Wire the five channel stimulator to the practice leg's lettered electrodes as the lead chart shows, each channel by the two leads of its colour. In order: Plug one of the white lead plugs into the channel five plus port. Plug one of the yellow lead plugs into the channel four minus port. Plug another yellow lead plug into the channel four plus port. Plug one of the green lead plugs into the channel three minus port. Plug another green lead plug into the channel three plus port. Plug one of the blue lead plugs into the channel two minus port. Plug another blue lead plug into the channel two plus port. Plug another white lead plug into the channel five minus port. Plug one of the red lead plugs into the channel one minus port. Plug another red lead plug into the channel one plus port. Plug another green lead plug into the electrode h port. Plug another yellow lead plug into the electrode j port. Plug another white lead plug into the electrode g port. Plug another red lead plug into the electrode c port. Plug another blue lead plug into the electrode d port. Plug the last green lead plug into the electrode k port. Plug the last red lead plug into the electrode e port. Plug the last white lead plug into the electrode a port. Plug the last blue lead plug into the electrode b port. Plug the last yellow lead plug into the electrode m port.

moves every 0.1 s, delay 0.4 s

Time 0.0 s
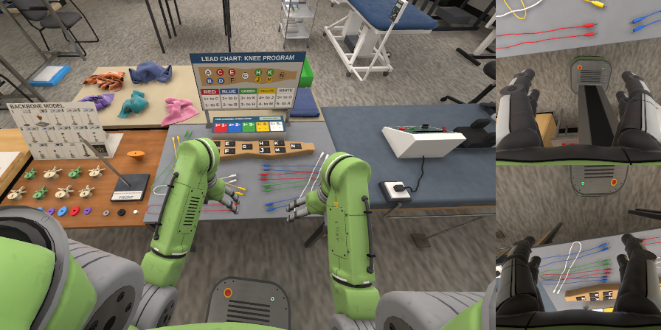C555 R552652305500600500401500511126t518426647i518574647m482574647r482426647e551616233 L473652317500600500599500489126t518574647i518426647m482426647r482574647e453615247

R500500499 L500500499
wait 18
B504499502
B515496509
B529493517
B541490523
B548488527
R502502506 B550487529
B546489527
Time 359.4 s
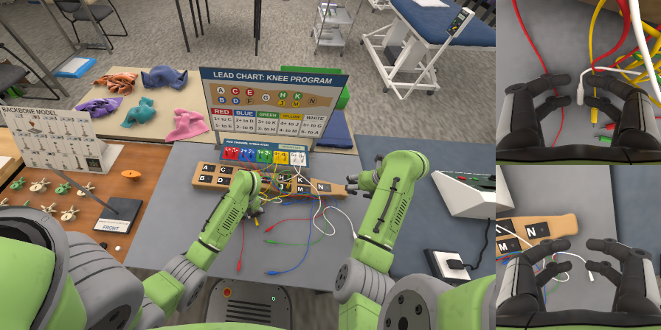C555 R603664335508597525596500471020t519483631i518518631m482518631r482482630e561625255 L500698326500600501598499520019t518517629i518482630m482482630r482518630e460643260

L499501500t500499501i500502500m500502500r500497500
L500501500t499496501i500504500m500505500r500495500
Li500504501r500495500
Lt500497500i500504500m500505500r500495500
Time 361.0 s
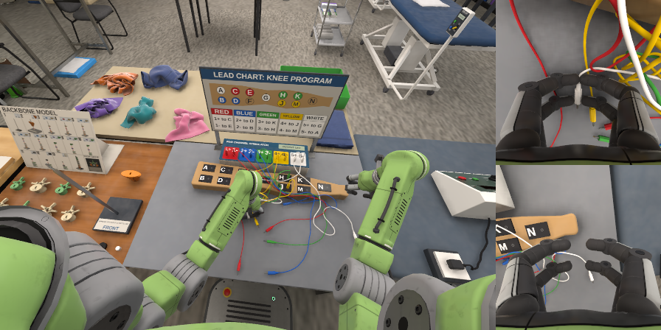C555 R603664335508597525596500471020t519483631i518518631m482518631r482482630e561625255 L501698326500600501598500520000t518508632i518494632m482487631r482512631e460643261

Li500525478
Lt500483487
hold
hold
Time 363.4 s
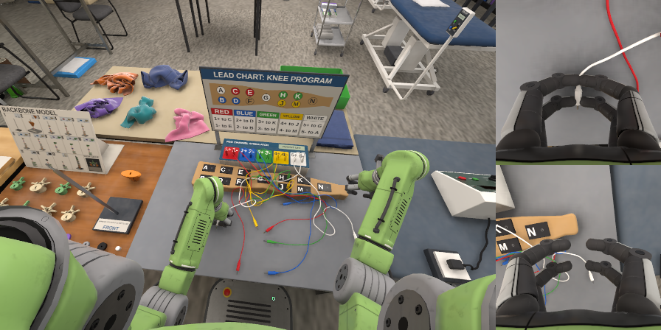C555 R603664335508597525596500471020t519483631i518518631m482518631r482482630e562625255 L471695318501600500598499480000t518506630i518496629m482490629r482510629e452641244

hold
hold
L490500499500501500500
L480500499500502500500
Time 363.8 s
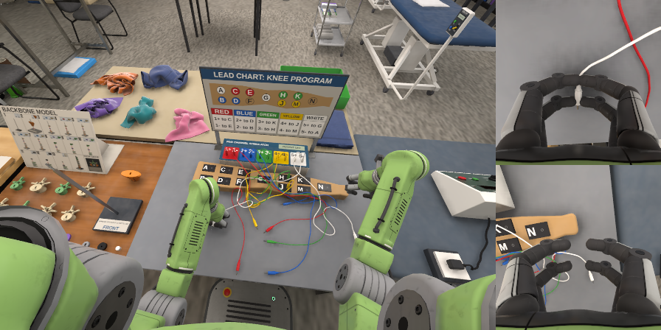C555 R603664335508597525596500471020t519483631i518518631m482518631r482482630e562625255 L469695317500600500597500476000t518506630i518496629m482490629r482510629e452641242

L476500499500503500500
L476499499500503500500
L476499499500503500500
L476500499500503500500
L475500499500503501500
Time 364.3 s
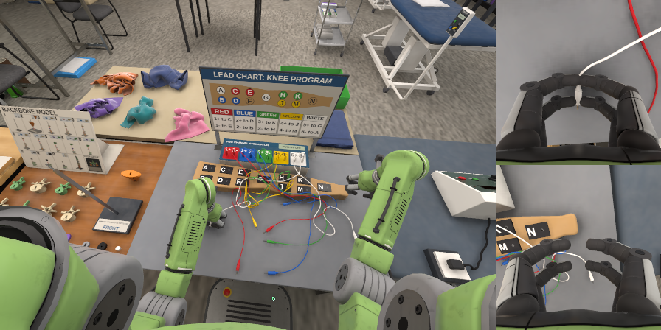C555 R603664335508597525596500471020t519483631i518518631m482518631r482482630e562625255 L465695317500600500597500475000t518506630i518496629m482490629r482510629e452640241

L475500499500503501500
L476499499500504501500
L476499499
L476500499500503500500
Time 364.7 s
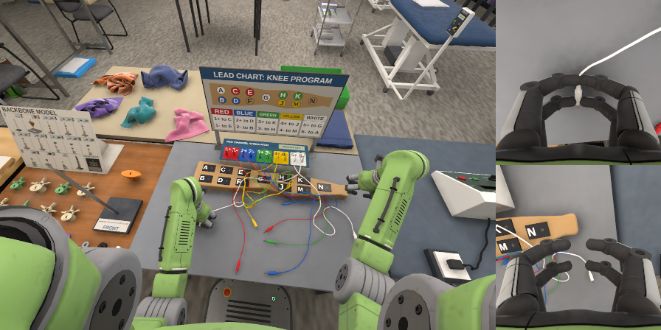C555 R603664335508597525596500471020t519483631i518518631m482518631r482482630e562625255 L455695317501600500596499471000t518506630i518496629m482490629r482510629e453640240

L478500499500503500500
L486499499
hold
hold
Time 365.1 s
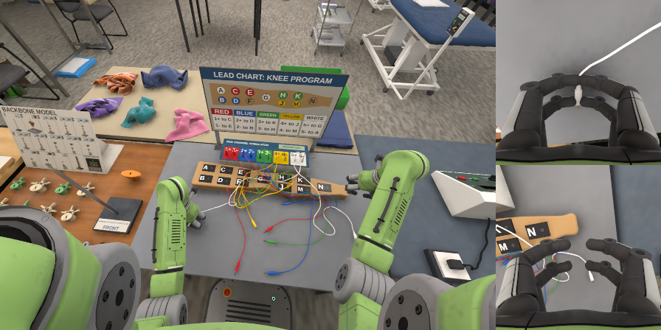C555 R603664335508597525596500471020t519483631i518518631m482518631r482482630e562625255 L444695317500600500594500466000t518506630i518496629m482490629r482510629e454639241

hold
hold
hold
L500500500
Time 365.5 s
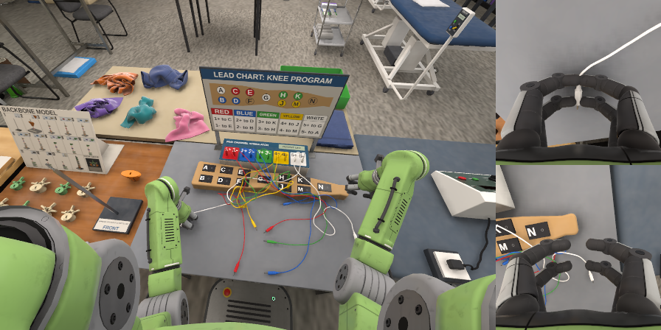C555 R603664335508597525596500471020t519483631i518518631m482518631r482482630e562625255 L438695317500600500593499464000t518506630i518496629m482490629r482510629e455639242

hold
hold
hold
hold
hold
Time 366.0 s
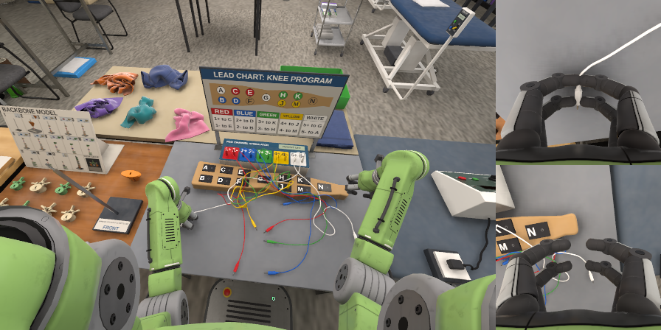C555 R603664335508597525596500471020t519483631i518518631m482518631r482482630e562625255 L438695317500600500593500464000t518506630i518496629m482490629r482510629e455639242

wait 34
L504502493
L508504486
L510505482
L509505483
L506505489
L502504496
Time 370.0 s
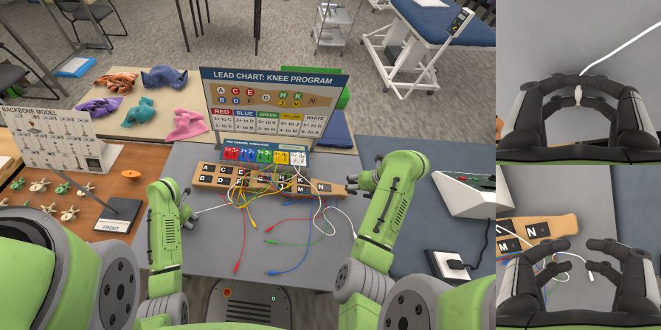C555 R603664335508597525596500471020t519483631i518518631m482518631r482482630e562625255 L440696315500600499593500464000t518506630i518496629m482490629r482510629e455639241

hold
hold
L499500499
hold
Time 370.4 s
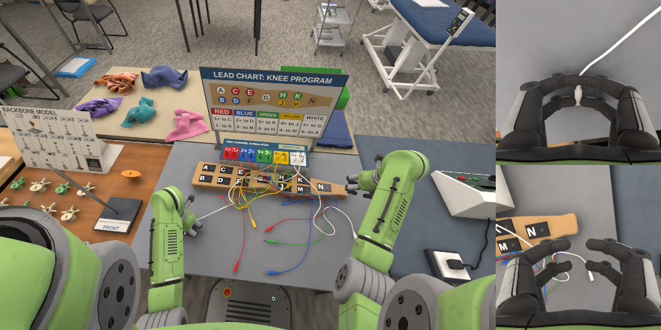C555 R603664335508597525596500471020t519483631i518518631m482518631r482482630e562625256 L443698310500600500593500464000t518506630i518496629m482490629r482510629e456639235

hold
hold
Lt500485488i500523481m500523483r500476483
Lt500495494i500510491m500512492r500488492
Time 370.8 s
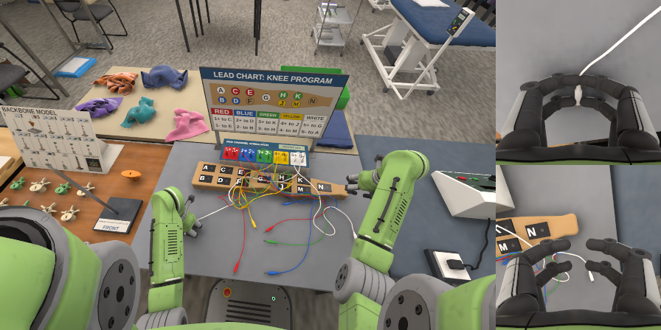C555 R603664335508597525596500471020t519483631i518518631m482518631r482482630e562625255 L443698310500600500593500464000t518506630i518496629m482490629r482510629e456639234

Lt500507500i500493500m500498500r500502500
Lt500511501i500486502m500493502r500508502
Lt501511502i500484503m500492502r500508502
Li500490501m500493501r500508501
Lm500497501r500503501
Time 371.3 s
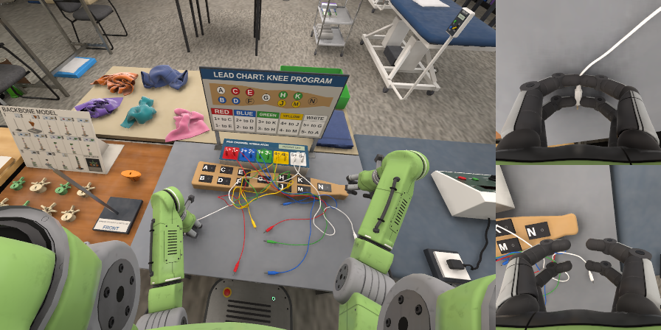C555 R603664335508597525596500471020t519483631i518518631m482518631r482482630e562625255 L443698310500600500593500464000t518507630i518496629m482490629r482510629e456639234

Li500499500m500499500r500502500
Li500501500r500499500
hold
Lt499500500
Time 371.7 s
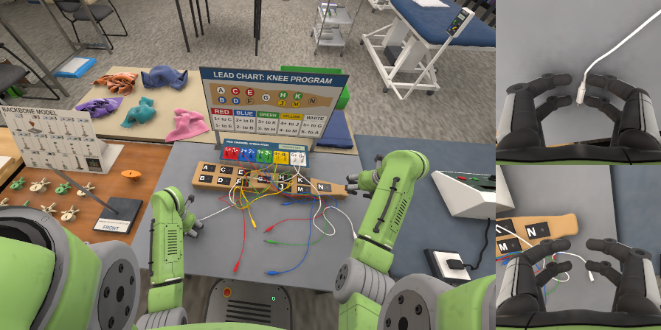C555 R603664335508597525596500471020t519483631i518518631m482518631r482482630e562625255 L443698310500600500593500464020t519518630i518482630m482483630r482518631e456639234

hold
Lt499499500
Lm500501500
L501500501t500499501
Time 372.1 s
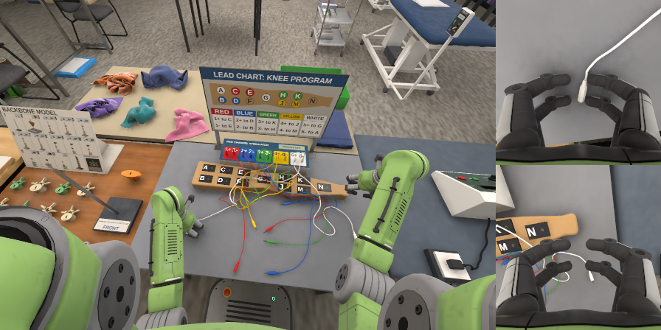C555 R603664335508597525596500471020t519483631i518518631m482518631r482482630e562625255 L443698310500600500593500464021t519519630i518482630m482482630r482518630e456639234

L502499504t500499501
L502499506
L502499507
L502500506
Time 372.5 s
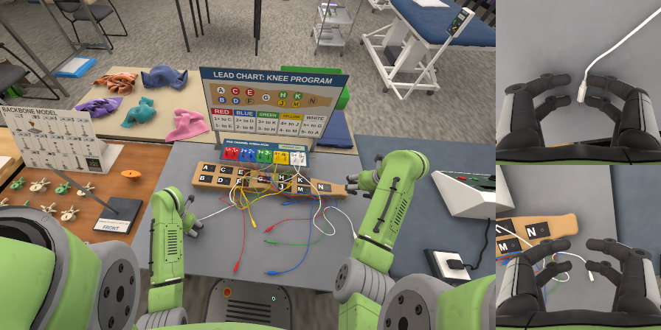C555 R603664335508597525596500471020t519483631i518518631m482518631r482482630e562625255 L443698310500600500593500464020t518518630i518482630m482482630r482518630e456639234

L501502503t501500500
hold
Lt501501500
hold
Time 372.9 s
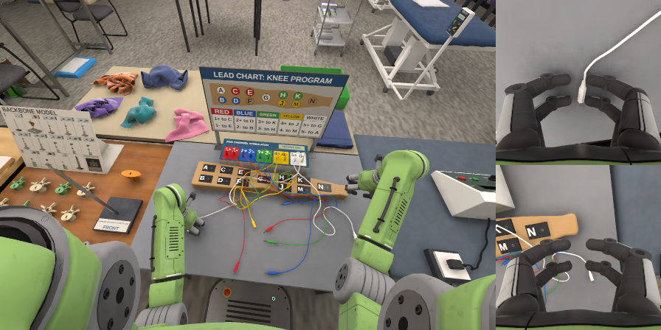C555 R603664335508597525596500471020t519483631i518518631m482518631r482482630e562625255 L444698313500600499593500464019t518517631i518482630m482483630r482518630e455639236

Lt500502500m500499500
Li500500501
Lt500501501m500499501
hold
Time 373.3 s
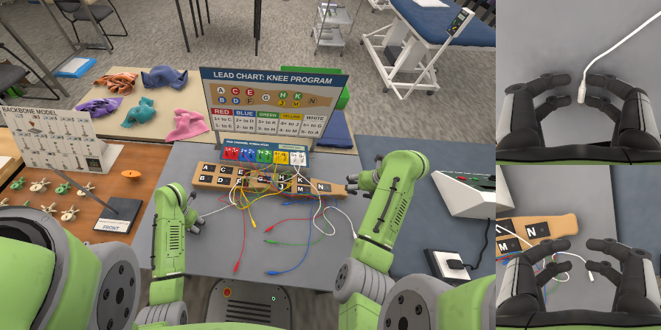C555 R603664335508597525596500471020t519483631i518518631m482518631r482482630e562625256 L444698313500600500593500464019t519517630i518482630m482483630r482518630e455639238

L502501498500505500500t499500501
L508499497500514500500
L510499499500515500500
L507499503
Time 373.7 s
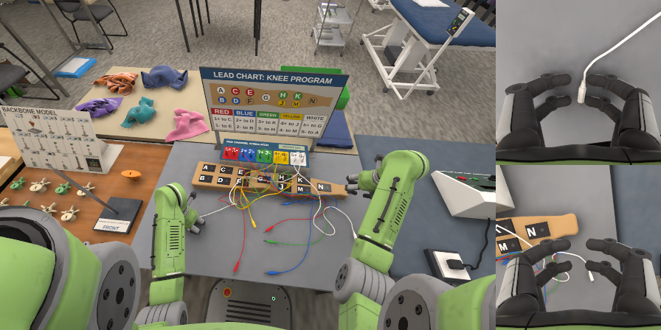C555 R603664335508597525596500471020t519483631i518518631m482518631r482482630e562625256 L444698313500600500593500464020t519518630i518483630m482482630r482518630e455639238

L505500506
L504500507
L503501505
L501502503
